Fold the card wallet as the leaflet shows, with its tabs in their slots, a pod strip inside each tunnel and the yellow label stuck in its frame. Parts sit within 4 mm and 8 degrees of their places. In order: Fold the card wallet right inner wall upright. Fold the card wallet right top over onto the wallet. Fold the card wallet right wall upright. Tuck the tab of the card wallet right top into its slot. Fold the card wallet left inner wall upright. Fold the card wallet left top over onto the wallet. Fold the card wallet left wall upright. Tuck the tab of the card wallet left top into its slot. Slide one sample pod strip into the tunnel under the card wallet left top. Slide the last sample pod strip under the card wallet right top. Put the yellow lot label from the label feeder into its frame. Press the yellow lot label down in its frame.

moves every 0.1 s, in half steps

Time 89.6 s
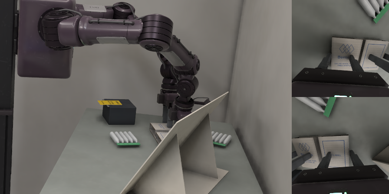C515 R546648666497598518521518404060e513544598 L538647701504599485520484403060e482549756

hold
L500502500
L500504500
hold
hold
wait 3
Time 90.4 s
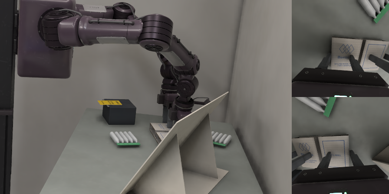C515 R546648666497598518521518404060e513544598 L538647701504599485520485403060e482549755

L498502499
L498504499
L499504497
L499506497
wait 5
L499508497
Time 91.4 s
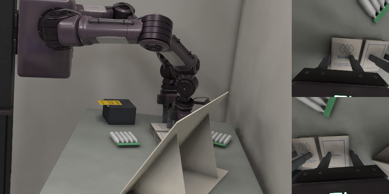C515 R546648666497598518521518404060e513544598 L538647701504599485520485403060e482550755

L499512497
L501514498
L500514500
L500516500
hold
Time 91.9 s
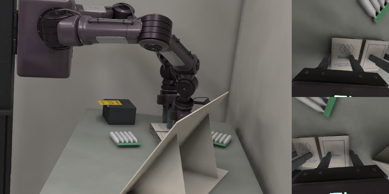C515 R546648666497598517521518404060e513544598 L538648701504599484520484403060e482550755

hold
R492500494 L499490502
R490476493494498499540 L498466504501498503500
R484458493497488497540 L500450504498488504500
R470454488500474496540 L495454502492474503500
